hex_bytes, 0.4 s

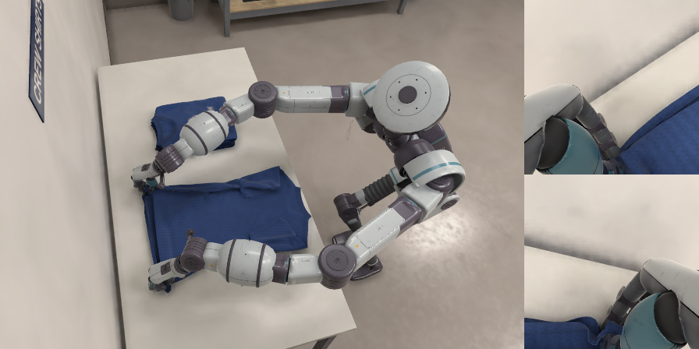R -381 1483 945, 1 100 0, -97 1 24, 0, tips 22 51 151, 30 71 154, 6 70 153. L -256 1484 554, 0 100 0, 96 0 28, 0, tips 23 -50 152, 29 -70 154, 6 -71 154. Base. Camera 1509, 5 82 57, 100 -6 0

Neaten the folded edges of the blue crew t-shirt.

80381883B800800800FF68017F58068017F98017FF7FE8007F97ED82E800800800FFF7F188C8388017AE8258007D4819800800800
